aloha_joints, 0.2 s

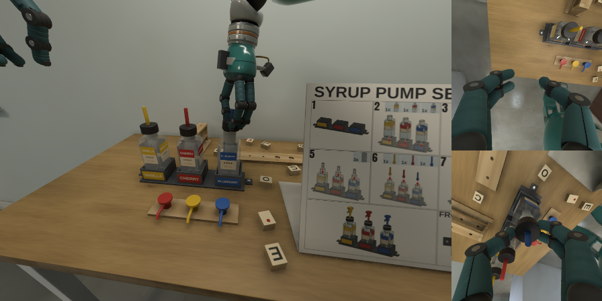R joints 98 19 -68 53 92 -90 -159, 545 39 181, -9 11 -99, -85 -53 2, 33, tips 0 -25 145, 12 25 146, -12 25 146. L joints 77 85 -45 101 -80 104 -48, 441 367 308, 0 0 -100, 8 -100 0, 40, tips 0 29 145, 12 -28 147, -12 -28 146. Torso joints 470. Base. Head 7 29. Camera 198 11 288, 87 11 -48, 12 -99 0
[1.352, 1.482, -0.787, 1.766, -1.395, 1.819, -0.843, 0.32, 0.000, 0.029, 0.145, 0.012, -0.028, 0.147, -0.012, -0.028, 0.146, 1.703, 0.337, -1.180, 0.920, 1.606, -1.574, -2.775, 0.26, 0.000, -0.025, 0.145, 0.012, 0.025, 0.146, -0.012, 0.025, 0.146, 0.470, 0.000, 0.000, 0.000, 0.121, 0.498]

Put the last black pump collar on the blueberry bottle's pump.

[1.353, 1.482, -0.787, 1.766, -1.395, 1.820, -0.842, 0.32, 0.000, 0.029, 0.145, 0.012, -0.028, 0.147, -0.012, -0.029, 0.146, 1.698, 0.334, -1.179, 0.915, 1.607, -1.571, -2.779, 0.15, 0.000, -0.005, 0.137, 0.012, 0.008, 0.141, -0.012, 0.008, 0.141, 0.470, 0.000, 0.000, 0.000, 0.120, 0.498]
